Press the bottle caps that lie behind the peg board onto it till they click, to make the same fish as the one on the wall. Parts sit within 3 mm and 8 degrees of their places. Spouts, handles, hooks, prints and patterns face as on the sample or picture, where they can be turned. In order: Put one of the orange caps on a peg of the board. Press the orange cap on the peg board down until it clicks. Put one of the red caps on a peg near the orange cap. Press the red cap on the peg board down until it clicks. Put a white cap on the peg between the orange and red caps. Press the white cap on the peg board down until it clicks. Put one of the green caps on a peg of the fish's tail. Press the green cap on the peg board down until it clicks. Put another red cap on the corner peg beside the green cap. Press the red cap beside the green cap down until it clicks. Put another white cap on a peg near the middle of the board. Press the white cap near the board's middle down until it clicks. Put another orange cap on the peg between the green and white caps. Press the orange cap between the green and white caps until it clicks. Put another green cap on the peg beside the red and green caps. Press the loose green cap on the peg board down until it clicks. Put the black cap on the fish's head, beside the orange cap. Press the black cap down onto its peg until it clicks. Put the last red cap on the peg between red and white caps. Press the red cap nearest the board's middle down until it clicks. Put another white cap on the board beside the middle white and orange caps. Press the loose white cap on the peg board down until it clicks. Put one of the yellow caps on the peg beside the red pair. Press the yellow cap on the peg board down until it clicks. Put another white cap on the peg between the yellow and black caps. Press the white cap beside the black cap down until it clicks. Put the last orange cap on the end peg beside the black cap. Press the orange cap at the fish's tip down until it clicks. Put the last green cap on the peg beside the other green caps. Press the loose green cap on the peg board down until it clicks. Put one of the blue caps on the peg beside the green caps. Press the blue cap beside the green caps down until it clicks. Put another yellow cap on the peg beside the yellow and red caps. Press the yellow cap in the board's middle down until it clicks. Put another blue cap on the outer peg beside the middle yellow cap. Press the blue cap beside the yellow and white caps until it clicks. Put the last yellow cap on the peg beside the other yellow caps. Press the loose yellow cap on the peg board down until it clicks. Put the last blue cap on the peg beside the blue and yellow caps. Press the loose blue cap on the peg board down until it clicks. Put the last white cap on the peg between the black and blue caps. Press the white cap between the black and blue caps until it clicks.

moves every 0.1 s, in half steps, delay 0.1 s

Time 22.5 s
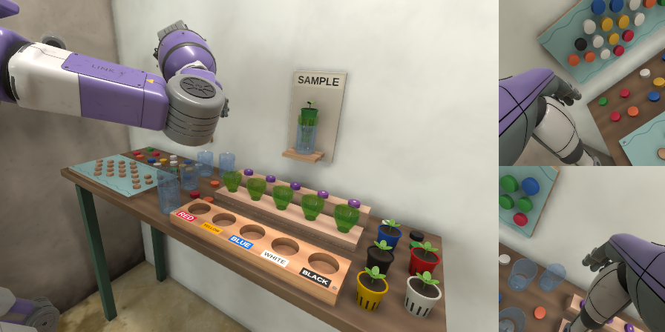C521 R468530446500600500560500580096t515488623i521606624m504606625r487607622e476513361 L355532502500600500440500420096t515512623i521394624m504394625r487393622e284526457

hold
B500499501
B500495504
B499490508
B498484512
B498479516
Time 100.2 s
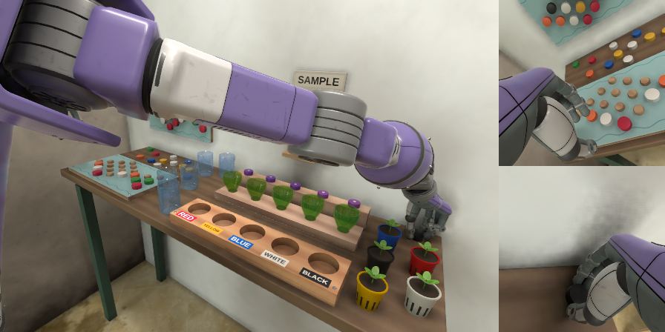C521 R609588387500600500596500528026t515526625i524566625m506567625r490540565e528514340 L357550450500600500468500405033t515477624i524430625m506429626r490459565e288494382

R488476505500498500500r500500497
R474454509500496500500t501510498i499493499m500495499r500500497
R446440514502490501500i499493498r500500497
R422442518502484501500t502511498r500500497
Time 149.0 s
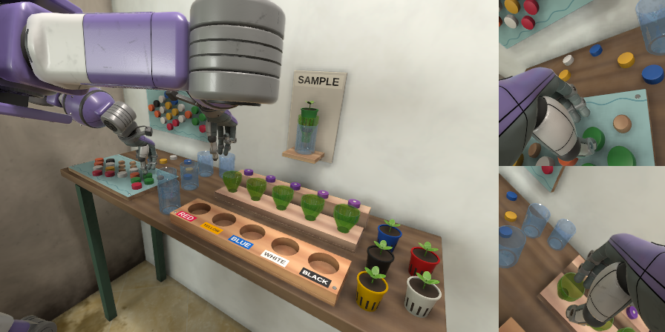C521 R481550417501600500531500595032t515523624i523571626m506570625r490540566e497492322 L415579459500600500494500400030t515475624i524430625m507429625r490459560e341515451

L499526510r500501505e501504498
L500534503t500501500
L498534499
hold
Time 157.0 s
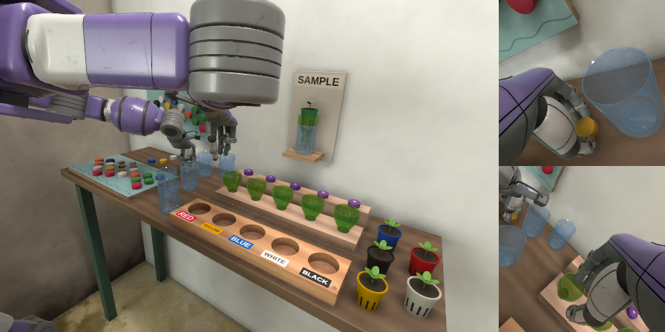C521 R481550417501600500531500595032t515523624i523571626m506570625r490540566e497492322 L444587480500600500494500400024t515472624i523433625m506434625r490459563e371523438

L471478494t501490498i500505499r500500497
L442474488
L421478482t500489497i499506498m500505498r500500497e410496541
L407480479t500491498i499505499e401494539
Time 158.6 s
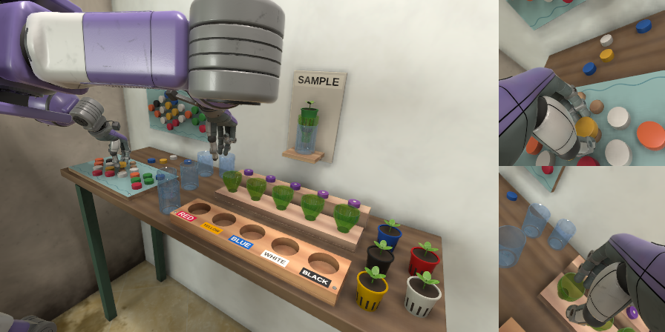C521 R481550417501600500531500595032t515523624i523571626m506570625r490540566e497492322 L387579466500600500494500400024t515473624i524433625m506434625r490457557e310520448

Lt501489497i499505499m500505498r500500501
L499502502r500499499
L499510502i499505499r500499498
L498518499t500492498i499504499m500504499
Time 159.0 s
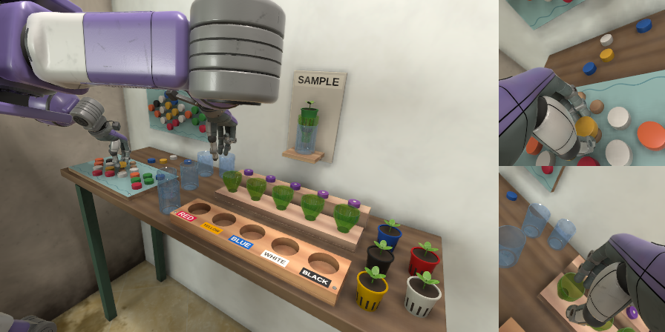C521 R481550417501600500531500595032t515523624i523571626m506570625r490540566e497492323 L387580466500600500494500400023t515472624i524433625m506434625r490457557e310521447

L498520499t500498500i500501500m500501500r500500501
L500518500t500501500i500499500m500499500
L500514500t500501500i500499500m500499500r500501501
Lt500502500i500498500m500498500
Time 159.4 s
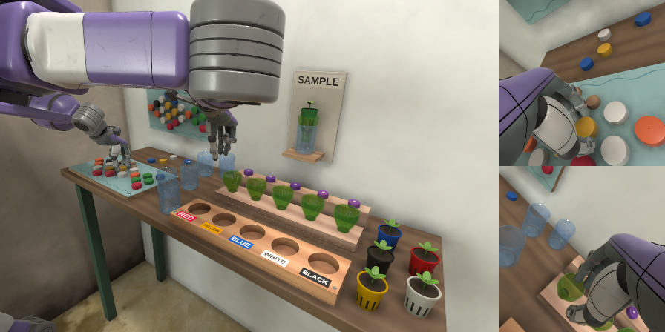C521 R481550417501600500531500595032t515523624i523571626m506570625r490540566e497492323 L387584466500600500494500400027t515474624i524432625m506433625r490458558e310523447

L500488500i500498500m500498500
L500474503
L501474517t500502500m500498500r500501503
L503486531r500501505e501482508
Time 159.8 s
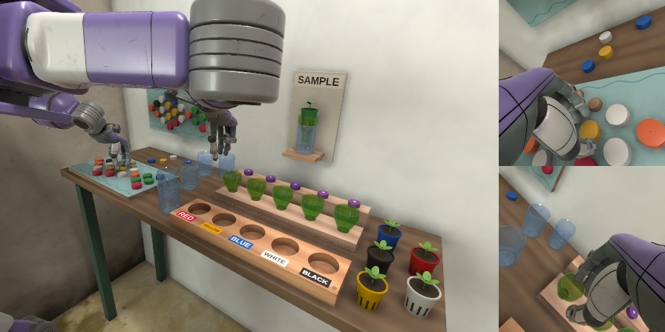C521 R481550417501600500531500595032t515523624i523571626m506570625r490540566e497492323 L387580467500600500494500400030t515475624i524430625m506431625r490458558e310521447

L503498531r500501506
L500512521m500499500r500501505
L501524511i500499500
L500534503
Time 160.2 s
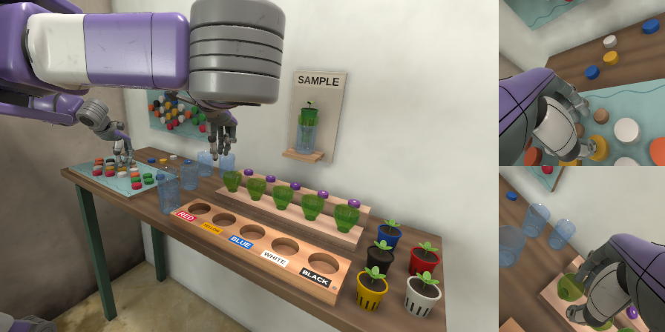C521 R481550417501600500531500595032t515523624i523571626m506570625r490540566e497492322 L388581472500600500494500400033t514478624i524430625m506429625r490460565e311520448

L498534499
Lt503499501
Lt504499501
Lt505498501
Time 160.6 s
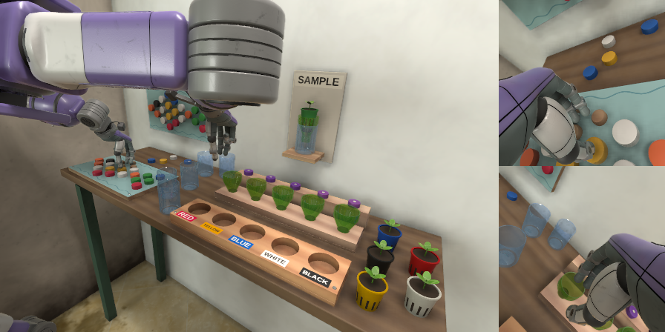C521 R481550417501600500531500595032t515523624i523571626m506570625r490540566e497492323 L388581472501600499493499400034t512478624i524429625m506429625r490460565e311520448

L497526497t506503501i499496500m500496500
L505500504504500501500t506507501i499492500m500492500
L519474511506500500500t507509501
L549462526511500496500t505508501e538486514
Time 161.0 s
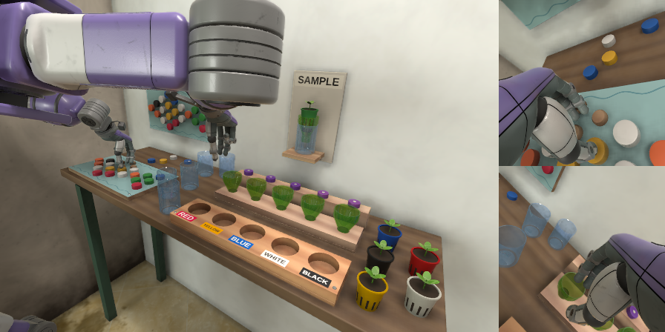C521 R481550418501600500531500595032t515523624i523571626m506570625r490540566e497492323 L390578474501600500493500400048t518485625i523422625m506422625r490460565e312520448

L570468535514500493500t499502500e558488515
L582486543512500492500t497499500e569500511
L585498548512500492500t497498500e574506505
L583508547512500492500
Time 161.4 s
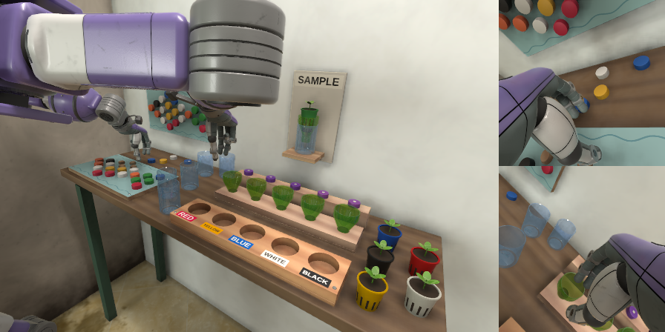C521 R481550417501600500531500595032t515523624i523571626m506570625r490540566e497492322 L406575482505600508494508401049t516485625i523421625m506421625r490460565e326519451

L582512546512500492500
L580518545512500492500
L582522546512500492500
L579524543512500492500e581510482
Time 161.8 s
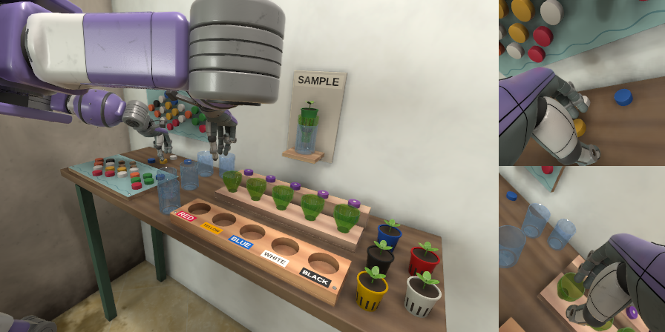C521 R481550417501600500531500595032t515523624i523571626m506570625r490540566e497492323 L425579494511598517494517402049t516485625i523421625m506421625r490460565e343522449

L576526541512500492500
L562522535511500493500
L543518523507500495500
L524510512
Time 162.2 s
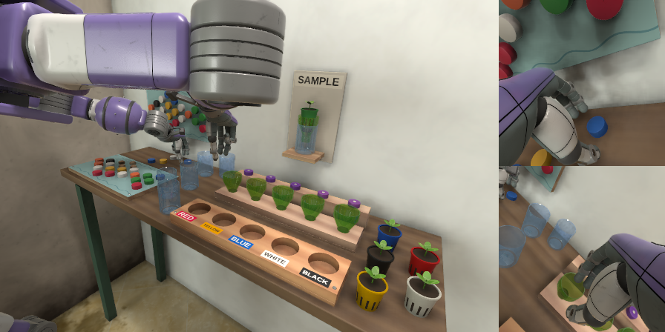C521 R481550417501600500531500595032t515523624i523571626m506570625r490540566e497492323 L437583500514596522495523403049t516485625i523421625m506421625r490460565e358524444

hold
L500502500501500498500
hold
hold
